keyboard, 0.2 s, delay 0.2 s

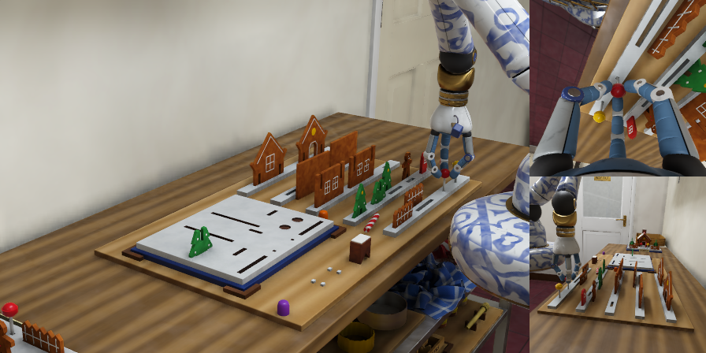R 400 547 1558, -1 100 -1, -82 0 58, 19, tips 0 -18 147, 16 10 147, -14 8 147. Camera 1397, 0 34 94, 100 -1 0

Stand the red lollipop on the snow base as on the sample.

> x18 thumb 0 10 -7 index -11 -7 -11 middle 12 -7 -10
